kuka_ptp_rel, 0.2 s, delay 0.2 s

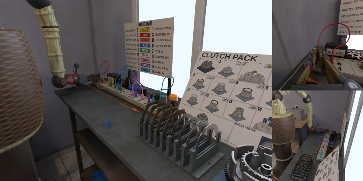R joints -41 56 67 56 -156 83 0, 598 345 71, 95 29 -11, 29 -96 0, 11. Torso joints 419. Camera 104 -704 330, 59 74 -31, 77 -63 -3

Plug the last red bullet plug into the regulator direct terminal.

PTP_REL {A1 0.00, A2 0.87, A3 -0.25, A4 -0.66, A5 0.00, A6 -0.08, A7 -0.02}
GRIP(0.4)
